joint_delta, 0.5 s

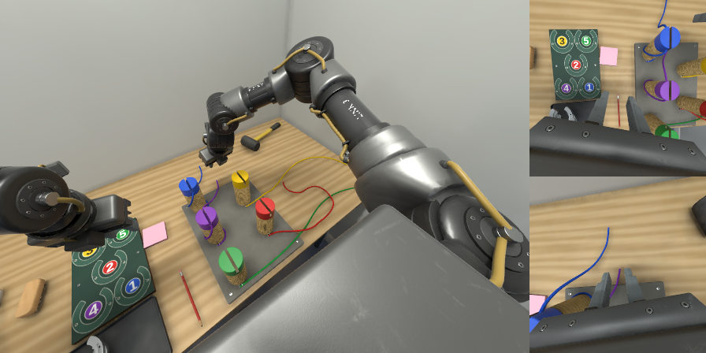R joints 104 20 -121 94 -50 -15 -28, 658 -152 940, 49 9 -87, 18 -98 0, 25. L joints 127 19 -105 137 -68 4 17, 421 120 1075, 31 -6 -95, -20 -98 0, 32. Torso joints 733. Base. Camera 117 -43 1428, 56 -36 -74, -54 -84 0

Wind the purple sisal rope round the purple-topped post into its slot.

R627529538598408593573505 L500499500500500500500500 B500500500
